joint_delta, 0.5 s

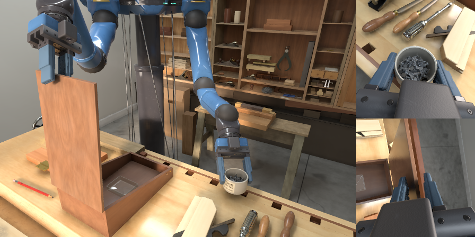R joints 8 68 68 5 -96 -58, 817 -301 371, 66 0 -75, 60 -61 52, 30. L joints -5 37 61 9 -41 -10, 829 121 54, 83 -18 -53, -21 -98 0, 67. Torso joints 670. Camera 1354 -178 512, -88 21 -42, 23 97 1

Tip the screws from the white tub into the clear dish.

R542602263558612468500 L505509527501465500497
